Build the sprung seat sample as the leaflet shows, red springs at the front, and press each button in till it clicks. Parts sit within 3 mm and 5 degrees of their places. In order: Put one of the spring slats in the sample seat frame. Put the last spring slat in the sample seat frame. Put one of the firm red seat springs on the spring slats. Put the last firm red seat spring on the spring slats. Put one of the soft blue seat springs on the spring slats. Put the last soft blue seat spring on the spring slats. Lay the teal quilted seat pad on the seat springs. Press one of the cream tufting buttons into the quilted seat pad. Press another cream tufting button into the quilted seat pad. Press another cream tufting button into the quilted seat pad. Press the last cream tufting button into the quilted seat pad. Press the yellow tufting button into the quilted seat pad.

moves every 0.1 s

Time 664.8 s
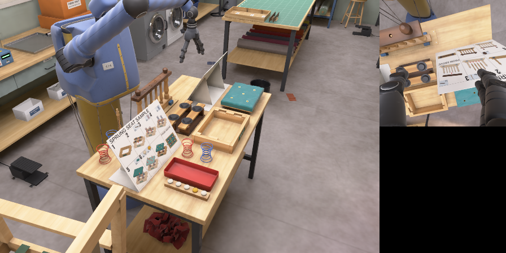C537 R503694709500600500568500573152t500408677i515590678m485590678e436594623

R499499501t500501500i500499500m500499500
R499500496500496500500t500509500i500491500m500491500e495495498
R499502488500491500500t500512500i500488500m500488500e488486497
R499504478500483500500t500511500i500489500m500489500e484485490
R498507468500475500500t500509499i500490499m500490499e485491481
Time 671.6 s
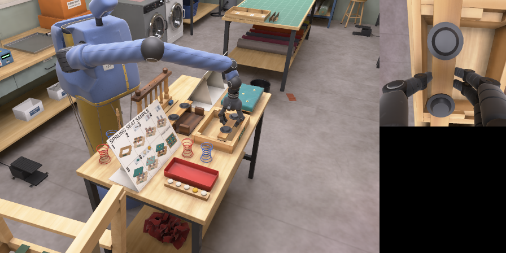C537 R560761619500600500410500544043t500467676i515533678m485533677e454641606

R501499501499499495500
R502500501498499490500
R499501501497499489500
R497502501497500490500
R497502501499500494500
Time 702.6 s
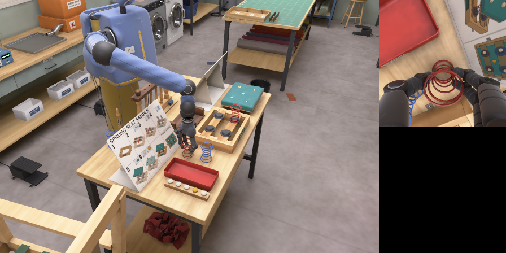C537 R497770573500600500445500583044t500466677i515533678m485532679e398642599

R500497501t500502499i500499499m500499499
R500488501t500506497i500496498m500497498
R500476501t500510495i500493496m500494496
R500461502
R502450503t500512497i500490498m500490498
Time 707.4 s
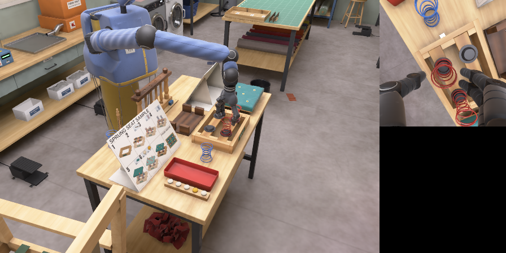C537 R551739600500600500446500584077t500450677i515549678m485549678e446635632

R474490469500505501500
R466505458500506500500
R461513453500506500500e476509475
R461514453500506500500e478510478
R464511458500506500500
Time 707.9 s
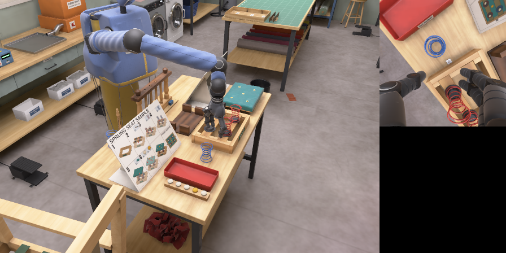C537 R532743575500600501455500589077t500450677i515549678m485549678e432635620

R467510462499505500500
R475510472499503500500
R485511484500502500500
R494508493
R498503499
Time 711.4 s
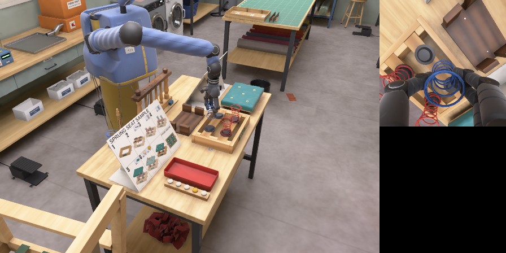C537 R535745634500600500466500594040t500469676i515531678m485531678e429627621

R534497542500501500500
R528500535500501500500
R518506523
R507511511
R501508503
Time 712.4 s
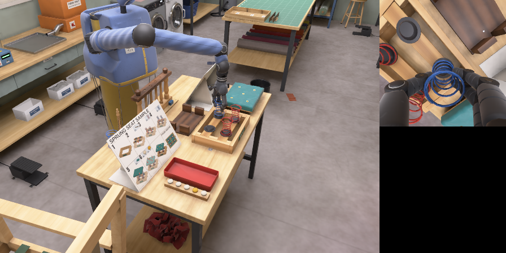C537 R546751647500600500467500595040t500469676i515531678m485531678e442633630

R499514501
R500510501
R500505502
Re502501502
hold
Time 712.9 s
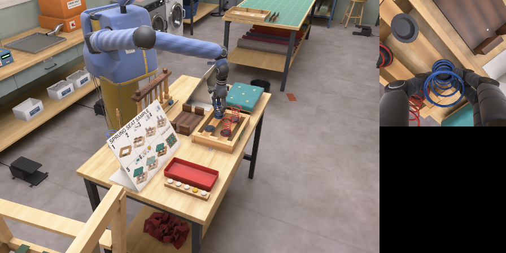C537 R546755646500600500467500595040t500469676i515531678m485531678e443635629

hold
Rt500508498i500494498m500493498
Rt500503499i500498499m500498499
Rt500499500i500501500m500501500
Rt500498500i500502500m500502500
Rt500497500i500503500m500503500
Rt500496500i500504500m500504500
Rt500488500i500512500m500513500
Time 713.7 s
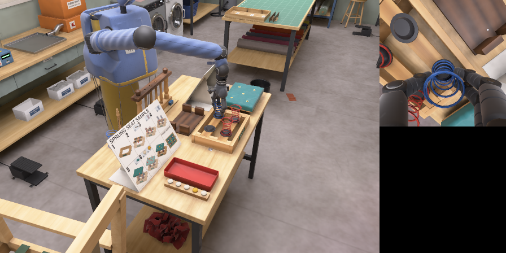C537 R546755646500600500467500595048t500464677i515535678m485535678e443635629

Rt500484500i500515500m500516500
Rm500513500
hold
hold
hold
R500497501
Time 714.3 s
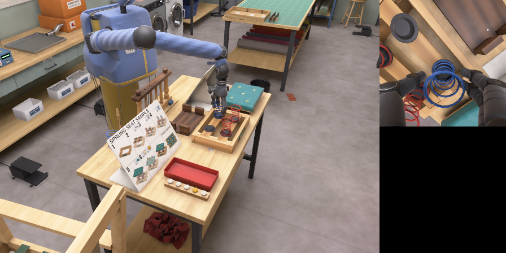C537 R546755646500600500467500595077t500449676i515549678m485549678e443635629

R500490501
R500481502
R499469502
R499461501
R500459501e496474510
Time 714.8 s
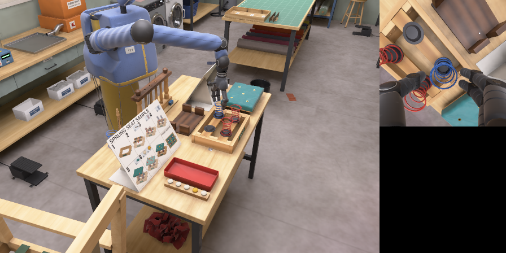C537 R546741647500600500467500595077t500449676i515549678m485549678e441628630

R500463502e499468517
R501471502e500475515
R501481502
R500491501
R500497500
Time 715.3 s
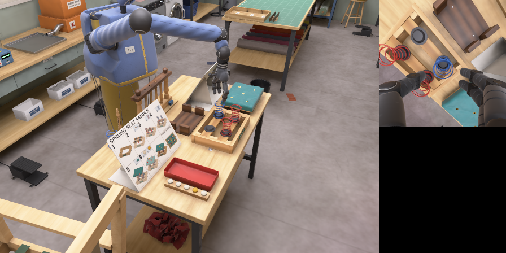C537 R546730647500600500467500595077t500449676i515549678m485549678e439617635

hold
hold
hold
hold
B498502496
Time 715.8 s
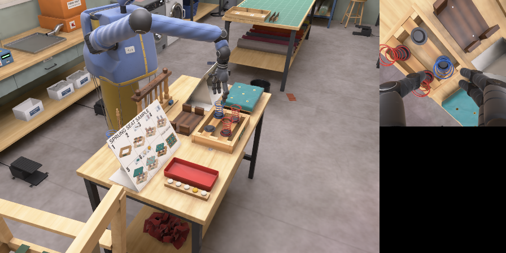C537 R546730646500600500468500595077t500449676i515549678m485549678e439616636

B495509484
B490517467
B486524452
R499497504 B483530442
B481533437
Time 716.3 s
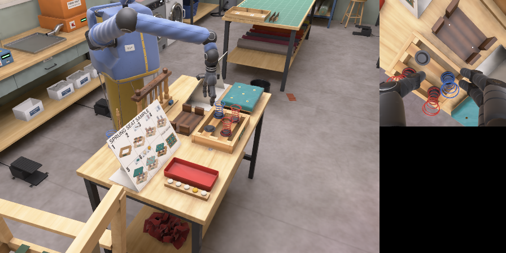C537 R526729635500600500483500599077t500449676i515549678m485549678e422616641

B481532437
B483529442
B486525452
B490517466
B495508484
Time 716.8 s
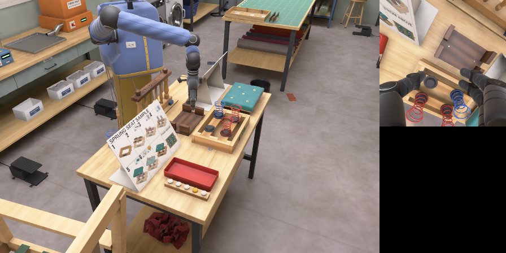C537 R503729626500600500501500600077t500449676i515549678m485549678e399617651

hold
hold
hold
hold
hold
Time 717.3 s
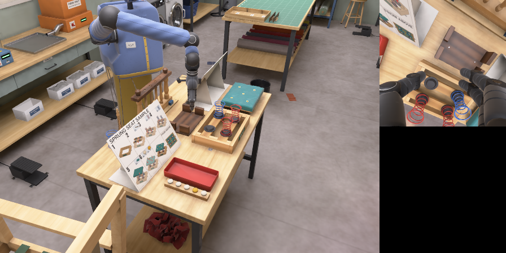C537 R503729626500600500501500600077t500449676i515549678m485549678e399616651

hold
hold
hold
R492493499500499500500
R481487496500498500500
R469480493500496500500
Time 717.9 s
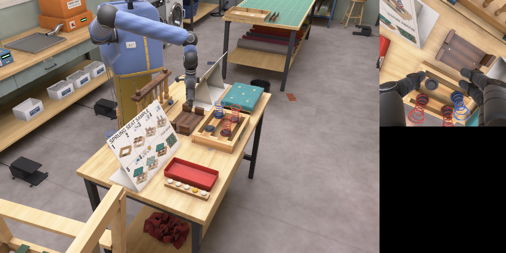C537 R499727625500600500499500600077t500449676i515549678m485549678e395614651

R459476490500495500500
R452472487500494500500e457480497
R448469486500493500500e455478500
R447468486500493501500e455480502
R447469486501494501500e456483503
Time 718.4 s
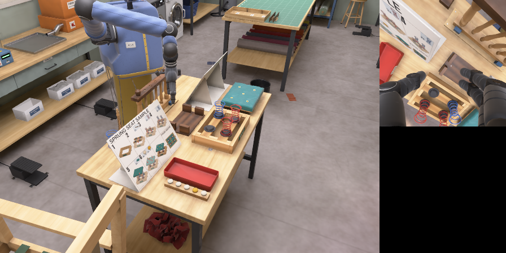C537 R473712617501600499487501599077t500449676i515549678m485549678e369603650

R447470485501494501500e456483505
R446472485500493501500e457484507
R444479485500493501500e456489506
R442489485500493501500e455496503
R441501484500493501500e455502501
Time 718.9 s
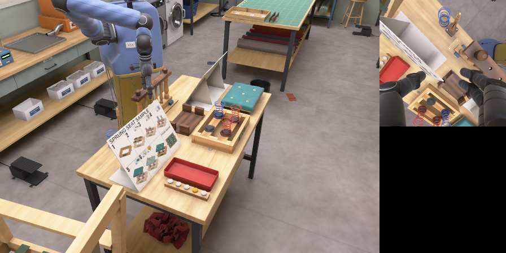C537 R441701609501600500474501597077t500449676i515549678m485549678e341595654

R441509484500493501500e456507500
R441514484501493501500e457509500
R442514485500493501500
R442514485500494501500
R443516485500493501500
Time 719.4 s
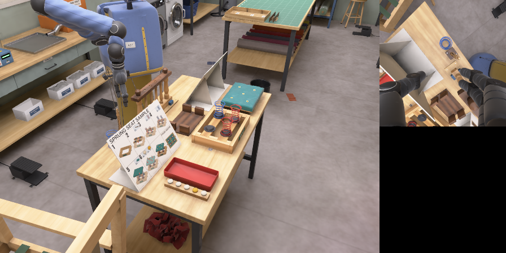C537 R408708599501600500462500592077t500449676i515549678m485549678e315600655

R450526487500493501500e466516500
R460539490499493501500e475520496
R478551495499492501500e486526489
R493557499500493500500
R500555501500494500500e495540479
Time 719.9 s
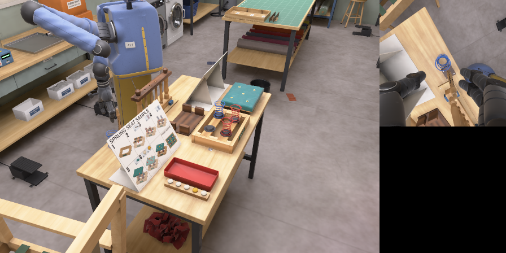C537 R390732594500600501449499586078t500449676i515549678m485549678e303612651

R501547502499495500500e492545480
R500534502499497500500e492541484
R500521502
R500508502
R501501502
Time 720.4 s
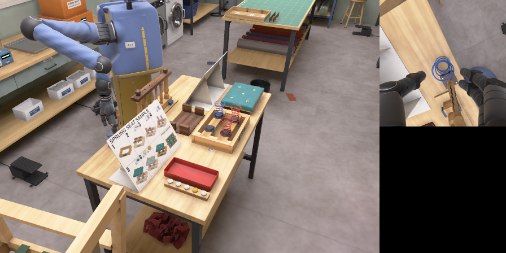C537 R390750594500600500445500583078t500449676i515549678m485549678e300627645

R501498502
hold
hold
hold
hold
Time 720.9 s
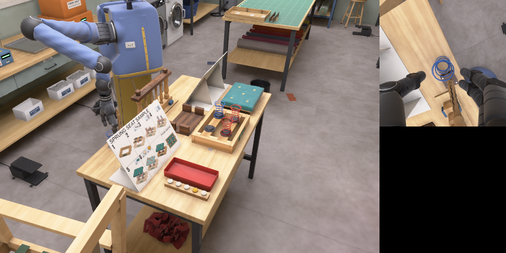C537 R390749594500600500445500583078t500449676i515549678m485549678e300627645

R500498501
hold
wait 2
R500511500
R500524499
R500535500
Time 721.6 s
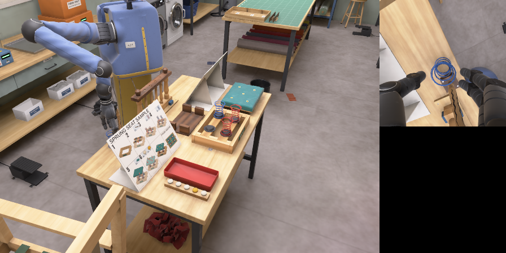C537 R390757594500600500445500583078t500449676i515549678m485549678e301630643

R501538500t500504500i500496500m500496500
R501532501t500512500i500488500m500488500e501526491
R501522502t500512500e496527493
R500511503t500512500i500488500m500488500e495519496
R500502502t500512500i500488500m500488500
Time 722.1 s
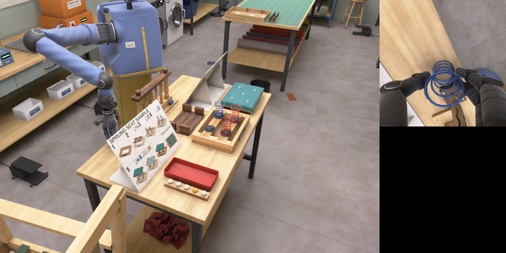C537 R390771594500600500445500583052t500462677i515537678m485537678e301642639

Rt500512500i500488500m500488500
Rt500512500i500488500m500488500
Rt500502499i500499499m500499499
Rt500506497i500497498m500496498
R500493501t500510496i500493497m500493497
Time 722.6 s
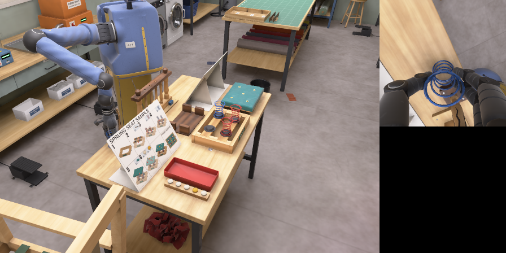C537 R390770594500600500445500583043t500467677i515532678m485532678e301642639

R501481501
R502466499t500511497i500491498m500491498
R503451495
R504441491500501500500e504473508
R506435490500502500500e508470508
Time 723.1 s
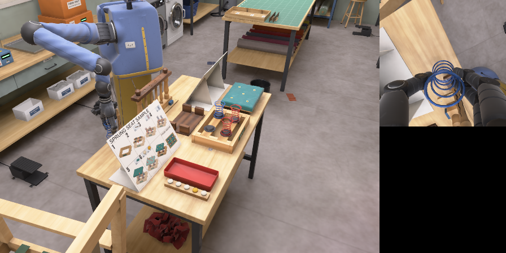C537 R391747590501600500445501584042t500468676i515532678m485531678e300632643

R506432489500503501500e511470508
R506432488e513471508
R508433489501502501500e517471507
R512434490500502501500e522470507
R521438493500502501500e533462510
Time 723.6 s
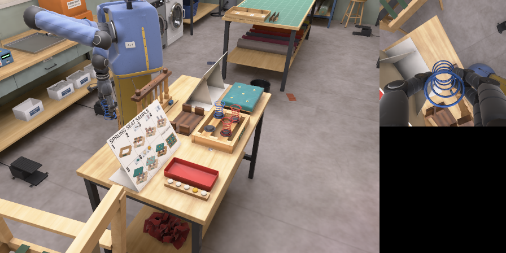C537 R396711584500600500449500586042t500468676i515532678m485531678e307615648

R534444498500503501500e548450516
R548454503500503501500e554457513
R558469509500503501500e557469510
R562486512500503500500e556482504
R564498515499502500500e551496498
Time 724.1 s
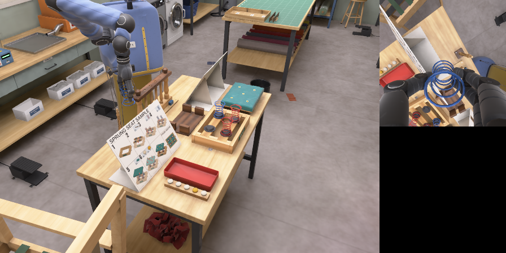C537 R425694587499600500454499589042t500468676i515532678m485531678e335594655

R564504517499502500500e549505494
R565506518500502499500e550509494
R565506519500502499500e551510496
R565506519e553511498
R565506519499502499500e554513499
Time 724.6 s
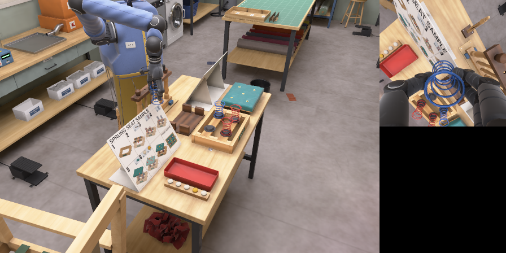C537 R461698596499600500457499590042t500468676i515532678m485531678e364597653

R565506518e556514502
R565506518500502499500e559515505
R565505518500502499500e561516509
R565506518499502500500
R565506518499502500500
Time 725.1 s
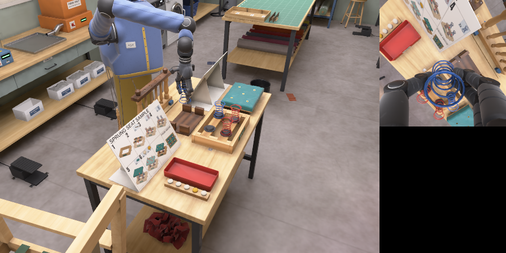C537 R497702604499600500461499592042t500468676i515532678m485531678e397604659

R564508518499502499500
R563512518499502499500
R556524516499502499500e559529523
R546539513499502499500e547532516
R530552509499503499500e529537501
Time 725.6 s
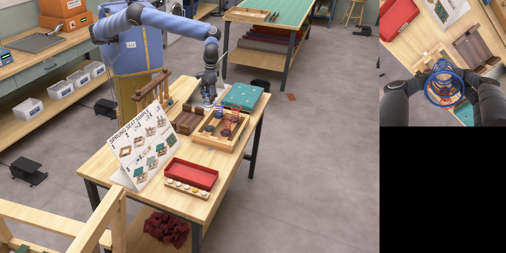C537 R527716612499600500465499594042t500468676i515532678m485531678e429618670

R513561504
R502561501500502499500
R498555501
R498544501499501499500
R498530502
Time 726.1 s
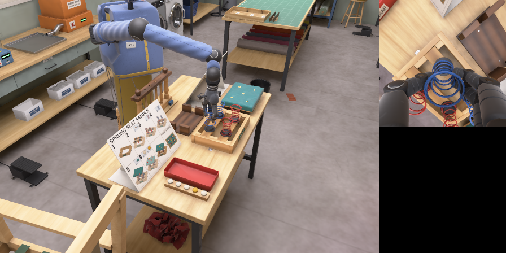C537 R529746612499600500468500595042t500468676i515532678m485531678e432635663

R499516502
hold
hold
hold
R500499501
R500500501
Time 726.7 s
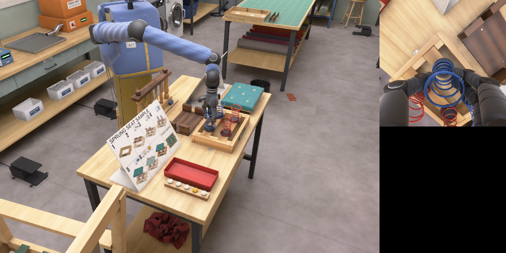C537 R529749612500600500468500595042t500468676i515532678m485531678e431637661

R499506502
R499512502
R499513501
R500510501
R500505502
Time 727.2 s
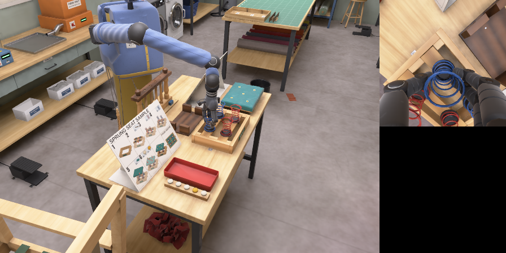C537 R529755612500600500468500595041t500468676i515532678m485531678e431641660

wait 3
Rt500505499i500496499m500496499
Rt500499500i500499500m500499500
Rt500498500i500502500m500502500
Rt500497500i500503500m500503500
Rt500497500i500504500m500504500
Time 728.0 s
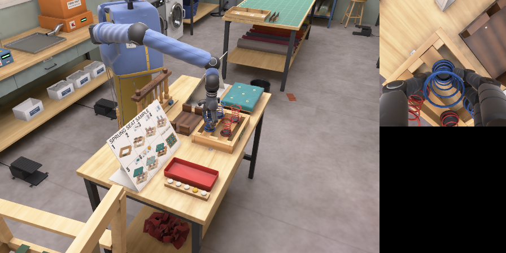C537 R529755612500600500468500595046t500465676i515534678m485533678e431641660

Rt500492500i500508500m500508500
Rt500485500i500515500m500515500
hold
Rm500510500
hold
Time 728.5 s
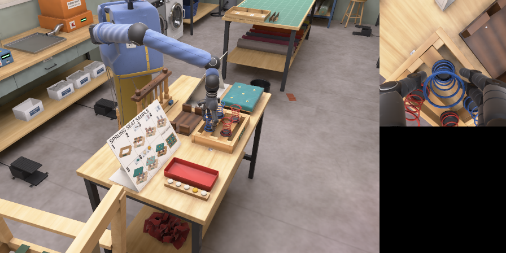C537 R529755612500600500468500595075t500451676i515548678m485548678e431641660

hold
hold
R499493501t500492500i500508500m500508500
R499483501t500488500i500511500m500511500
R500470501
R500459502i500506500
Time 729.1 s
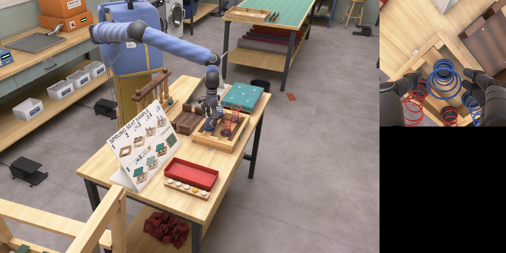C537 R529748612500600500467500595096t500440676i515558678m485558678e431637661

R500449502
R500445502
R500444501
R500444501
R500446501e514480524
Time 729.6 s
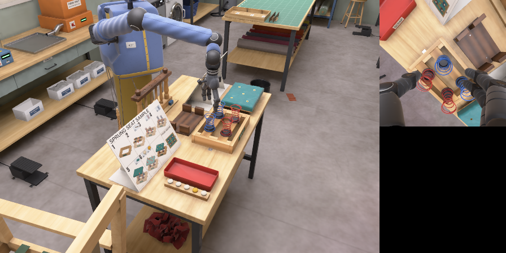C537 R529719612500600500467500595100t500438676i515560678m485560678e431622669

R499450501e515479526
R500459502e515485524
R499471502e513492518
R499484502e510498512
Re507502506
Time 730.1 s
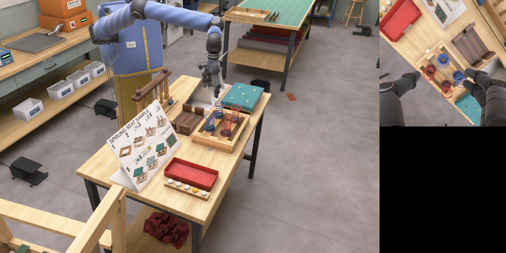C537 R529700613500600500467500595100t500438676i515560678m485560678e435612679

hold
R499500501
hold
B499501499
B495505496
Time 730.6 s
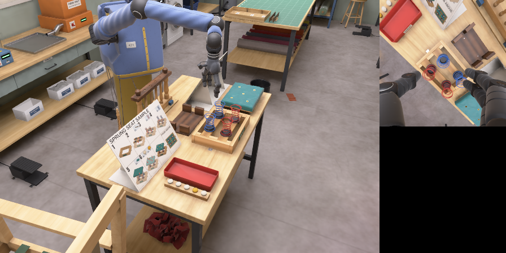C537 R529700612500600500468500595100t500438676i515560678m485560678e435612679

B490511491
B486516486
B481521482
B476526477
B472531473
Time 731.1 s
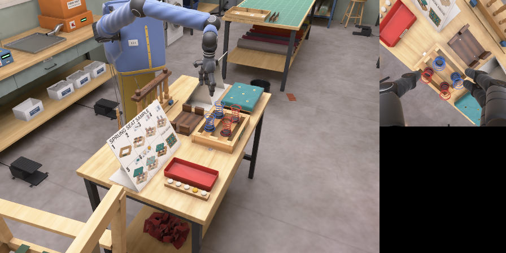C537 R524700616500600500472500596100t500438676i515560678m485560678e433611689

R500499502 B468536470
B464540466
B462544463
B459547461
B457549458
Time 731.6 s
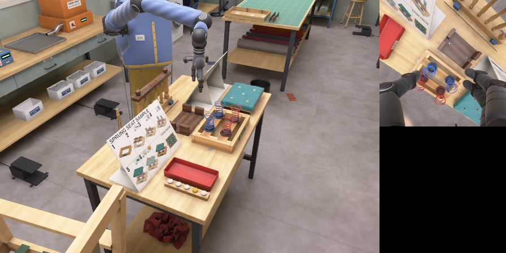C537 R510700628500600500486500599100t500438676i515560678m485560678e431611712

B456551457
B454553456
B453554455
B454553455
B454553455
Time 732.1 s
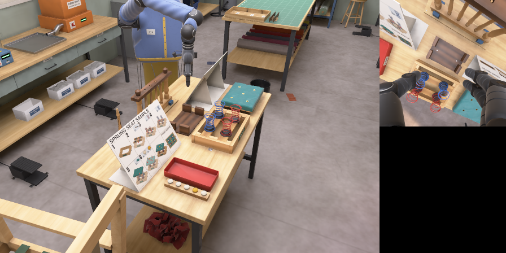C537 R496699645500600500503500600100t500438676i515560678m485560678e432612741

B455552456
B457550458
B459547460
B461545462
B463542465
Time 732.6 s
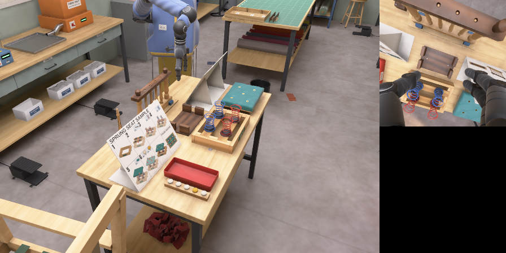C537 R486700663500600500519500598100t500438676i515560678m485560678e438612767

B467537469
B471532472
B475528476
B479523481
B484518485
